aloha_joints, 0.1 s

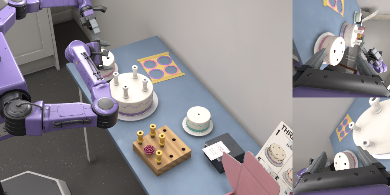R joints 83 21 96 113 7 92 99, 525 76 214, 75 30 -59, -22 -73 -65, 94. L joints 81 57 86 56 123 103 -52, 574 328 142, 0 -88 -47, -15 -46 87, 94. Torso joints 665. Base. Camera -41 -1410 1474, 33 65 -69, 89 -45 1
[1.416, 1.003, 1.497, 0.983, 2.142, 1.802, -0.916, 1.00, 1.447, 0.362, 1.667, 1.972, 0.118, 1.603, 1.736, 1.00, 0.665, 0.000, 0.000, 0.000]

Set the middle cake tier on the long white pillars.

[1.416, 1.003, 1.497, 0.982, 2.143, 1.802, -0.917, 1.00, 1.395, 0.249, 1.615, 1.942, -0.155, 1.629, 1.976, 1.00, 0.665, 0.000, 0.000, 0.000]
